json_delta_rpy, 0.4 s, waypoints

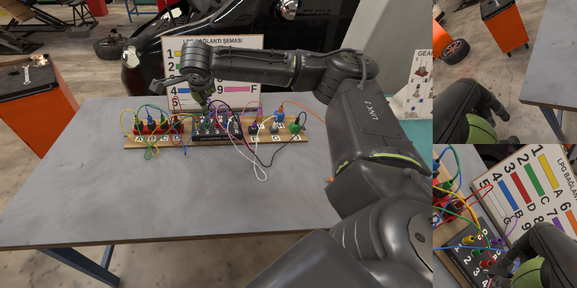R 546 -295 1013, -8 -26 -96, 96 -28 0, 2, tips 16 34 124, 16 57 125, 7 45 63, -11 43 56, -22 42 51. L 402 363 1037, 3 -16 -99, -98 -18 0, 11, tips 15 -28 124, 15 -66 125, 6 -43 75, -10 -40 66, -22 -39 59. Base. Head -33 45. Camera 90 -43 1376, 59 -38 -71, -54 -84 0

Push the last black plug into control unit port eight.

{"right": {"position": {"x": 43.6, "y": -55.1, "z": 8.0}, "rotation": {"roll": -16.0, "pitch": 3.9, "yaw": -1.1}, "grip": 0.00, "thumb": {"thumb_x": 4.0, "thumb_y": 30.0, "thumb_z": -13.0}, "index": {"index_x": 5.5, "index_y": -28.9, "index_z": -14.9}, "middle": {"middle_x": 0.0, "middle_y": 0.0, "middle_z": -0.1}, "ring": {"ring_x": -0.2, "ring_y": 0.3, "ring_z": -0.2}, "little": {"little_x": 0.6, "little_y": -0.6, "little_z": 0.0}}, "left": {"position": {"x": -0.4, "y": 0.1, "z": -0.4}, "thumb": {"thumb_x": -0.1, "thumb_y": -0.1, "thumb_z": 0.0}, "index": {"index_x": -0.3, "index_y": 0.1, "index_z": 0.0}, "middle": {"middle_x": -0.1, "middle_y": 0.0, "middle_z": 0.1}, "ring": {"ring_x": 0.0, "ring_y": 0.1, "ring_z": 0.0}, "little": {"little_x": 0.4, "little_y": -0.2, "little_z": -0.7}}, "head": {"pan": 0.1, "tilt": 0.0}}
